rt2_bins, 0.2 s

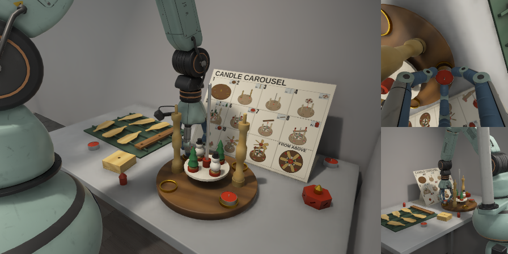R 374 -81 55, 0 0 -100, 92 40 0, 32, tips 0 -24 146, 21 12 146, -21 12 146. Base. Camera -151 -427 399, 77 50 -40, 55 -83 1

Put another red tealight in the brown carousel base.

0 127 128 123 126 127 128 224 128 128 128 128 128 128 128 128 128 128 128 128
